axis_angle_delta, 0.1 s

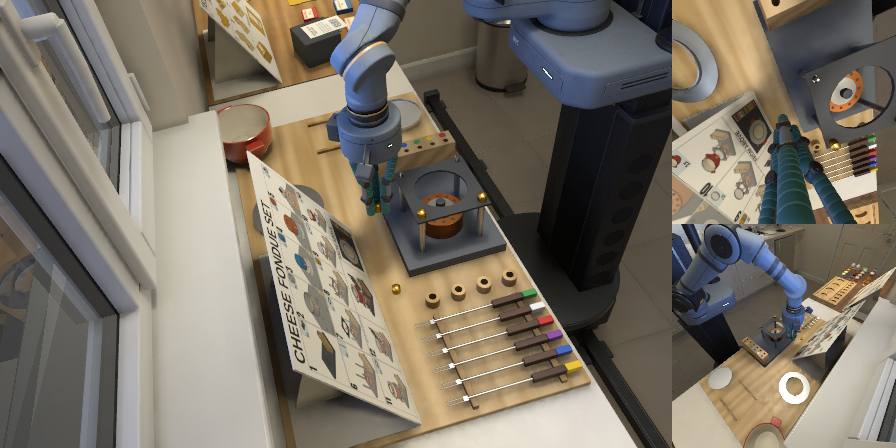R 539 229 930, 1 0 -100, -94 -35 -1, 14. Base. Camera 694 929 1662, -7 -68 -73, -96 24 -13

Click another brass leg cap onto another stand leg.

position: -2.7 -0.9 3.3; rotation: -0.69 0.72 -0.05 0.5; gripper: 0.0
